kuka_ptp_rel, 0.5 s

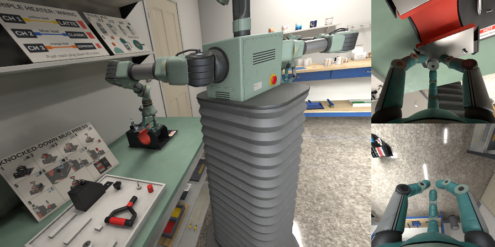R joints 92 129 -86 121 -127 116 137, 105 -587 1096, 0 0 -100, 100 -6 0, 14, tips 0 -15 147, 13 8 146, -13 7 146. L joints 96 31 -123 86 -101 71 -19, 544 208 964, 0 0 -100, 64 -77 0, 34, tips 0 25 147, 22 -12 147, -21 -13 147. Torso joints 488. Base. Camera -414 623 1372, 76 -53 -38, -61 -78 -15

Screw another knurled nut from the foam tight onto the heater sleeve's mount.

R: GRIP(14.3)
L: PTP_REL {A1 -2.31, A2 1.12, A3 4.21, A4 -0.01, A5 -3.92, A6 3.51, A7 62.27}
L: GRIP(33.7)
